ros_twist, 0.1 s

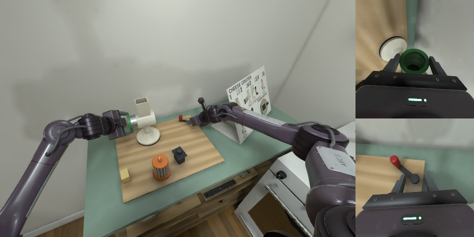R 707 -298 31, 69 22 -69, 30 -95 -1, 50. L 666 48 143, 64 -45 -62, 71 6 70, 78. Base. Camera 138 -27 597, 71 -23 -66, -30 -95 0

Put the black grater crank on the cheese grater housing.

right_twist: {linear: {x: 0.000, y: 0.001, z: 0.000}, angular: {x: -0.08, y: 0.03, z: 0.00}}
right_gripper: {position: 0.010}
left_twist: {linear: {x: 0.007, y: -0.043, z: 0.000}, angular: {x: 0.00, y: 0.00, z: 0.00}}
left_gripper: {position: 0.068}
cmd_vel: {linear: {x: 0.000, y: 0.000}, angular: {z: 0.00}}
